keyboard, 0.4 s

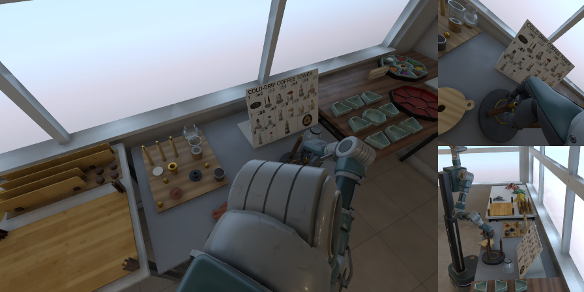R 334 637 406, 0 100 0, -31 0 95, 14, tips 14 25 124, 18 64 126, 7 45 70, -10 42 62, -22 40 56. Base. Head -61 53. Camera 804, 0 80 60, 100 0 0

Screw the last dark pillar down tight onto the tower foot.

> x14 thumb 0 13 -1 index 3 -13 -2
